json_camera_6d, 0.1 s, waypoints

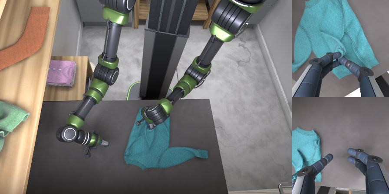R -240 255 1041, 14 43 89, -99 0 15, 36, tips 0 -27 146, 12 26 147, -12 26 147. L 20 157 1123, 4 56 83, -59 -66 47, 0, tips 0 6 144, 12 -7 146, -12 -7 146. Base. Camera 1186, 7 -42 -91
{"right": {"position": [-0.240, 0.255, 1.041], "rotation": [-0.066, 0.905, -0.420, -0.988, -0.001, 0.155], "gripper": 0.036, "thumb": [0.000, -0.027, 0.146], "index": [0.012, 0.026, 0.147], "middle": [-0.012, 0.026, 0.147]}, "left": {"position": [0.020, 0.157, 1.123], "rotation": [-0.807, 0.509, -0.299, -0.589, -0.658, 0.469], "gripper": 0.000, "thumb": [0.000, 0.006, 0.144], "index": [0.012, -0.007, 0.146], "middle": [-0.012, -0.007, 0.146]}, "base": [0.000, 0.000, 0.000]}

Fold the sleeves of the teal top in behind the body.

{"right": {"position": [-0.240, 0.255, 1.041], "rotation": [-0.066, 0.905, -0.420, -0.988, -0.001, 0.154], "gripper": 0.036, "thumb": [0.000, -0.026, 0.146], "index": [0.012, 0.026, 0.147], "middle": [-0.012, 0.026, 0.147]}, "left": {"position": [0.015, 0.148, 1.142], "rotation": [-0.866, 0.426, -0.263, -0.497, -0.663, 0.560], "gripper": 0.000, "thumb": [0.000, -0.001, 0.141], "index": [0.012, 0.000, 0.143], "middle": [-0.012, -0.002, 0.143]}, "base": [0.000, 0.000, 0.000]}
